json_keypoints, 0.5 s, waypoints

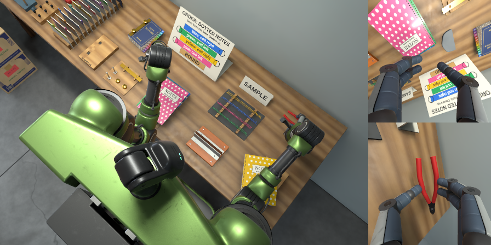R 672 -193 87, 71 18 -68, 70 -16 69, 29, tips 0 -24 144, 12 23 145, -12 22 146. L 463 383 212, 13 4 -99, 57 81 11, 30, tips 0 24 146, 12 -23 146, -12 -23 147. Base. Camera 14 -131 1336, 26 23 -94, 65 -76 -1
{"right": {"points": [587.0, -214.7, 169.0, 655.0, -188.8, 70.4, 689.7, -196.8, 104.6], "thumb": [0.0, -24.0, 143.7], "index": [11.5, 22.9, 145.2], "middle": [-11.5, 22.0, 145.7]}, "left": {"points": [447.3, 377.8, 330.7, 477.2, 403.2, 214.6, 448.4, 362.5, 209.1], "thumb": [0.0, 24.3, 145.6], "index": [11.5, -23.0, 146.2], "middle": [-11.5, -23.0, 146.7]}, "base": [0.0, 0.0, 0.000]}

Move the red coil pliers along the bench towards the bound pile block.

{"right": {"points": [581.9, -249.1, 164.0, 648.5, -204.6, 73.0, 666.3, -190.8, 99.3], "thumb": [0.0, -4.9, 137.0], "index": [11.5, 5.9, 139.2], "middle": [-11.5, 3.2, 138.7]}, "left": {"points": [447.4, 377.9, 330.7, 477.4, 403.4, 214.6, 448.4, 362.4, 209.1], "thumb": [0.0, 24.5, 144.9], "index": [11.5, -23.3, 146.3], "middle": [-11.5, -23.6, 146.8]}, "base": [-0.1, 0.1, 0.000]}
